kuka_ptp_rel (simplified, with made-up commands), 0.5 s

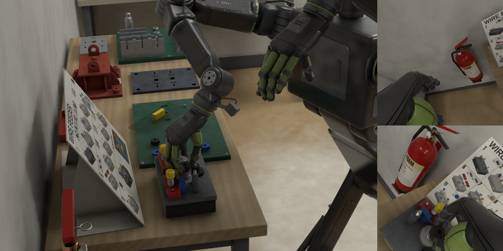R joints 108 28 -119 118 -124 69 -75, 466 -82 967, -1 0 -100, 100 -7 -1, 16, tips 15 31 123, 24 61 125, 6 64 125, -10 40 63, -21 39 57. L joints 128 54 -80 113 95 -100 60, 403 211 1278, 0 0 -100, -100 0 0, 96, tips 15 12 123, 21 -106 124, 4 -106 125, -13 -107 122, -28 -104 102. Torso joints 447. Base. Camera 1109 1028 1766, -45 -76 -47, -85 53 -4

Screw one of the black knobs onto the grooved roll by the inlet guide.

R: PTP_REL {A1 -5.66, A2 -15.87, A3 5.77, A4 -22.56, A5 26.61, A6 28.20, A7 42.69}
R: GRIP(1.6)
R: SET_thumb({thumb_x -1.0, thumb_y -3.5, thumb_z 2.3})
R: SET_index({index_x -0.1, index_y 3.1, index_z 1.6})
R: SET_middle({middle_x 0.4, middle_y 2.6, middle_z 2.1})
R: SET_ring({ring_x 0.1, ring_y -0.1, ring_z -3.8})
R: SET_little({little_x -0.6, little_y 1.5, little_z -3.0})
L: PTP_REL {A1 -0.06, A2 0.00, A3 -0.04, A4 0.14, A5 -0.05, A6 0.06, A7 0.12}
SET_torso({t1 0.9})
